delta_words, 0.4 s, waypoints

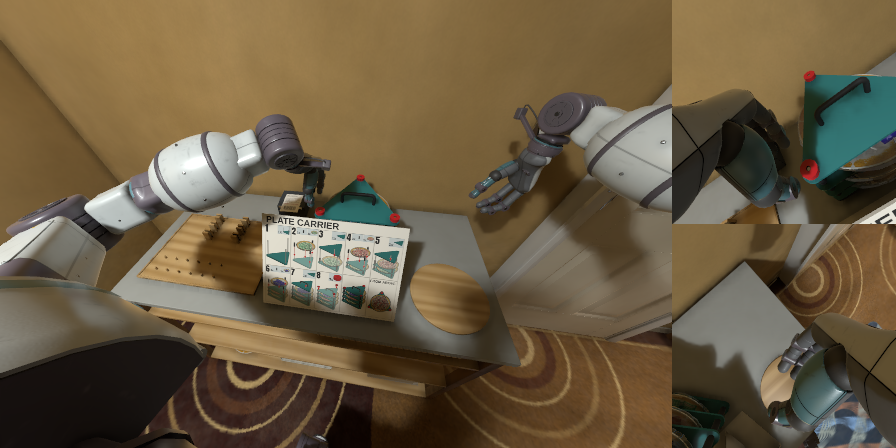R 422 419 508, -71 70 -8, 70 71 4, 44, tips 22 26 153, 30 90 154, 6 90 154. L -69 435 550, 0 100 1, -23 1 -97, 44, tips 22 -26 153, 30 -90 154, 5 -91 155. Base. Head 22 46. Camera 708, 0 72 70, 100 0 0

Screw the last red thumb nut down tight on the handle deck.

R left 1 close 1t500500500i500500500m500501500 L left 69 up 52 away 10 tipaway 0 close 1t500500500i500499500m500500500 B500500500
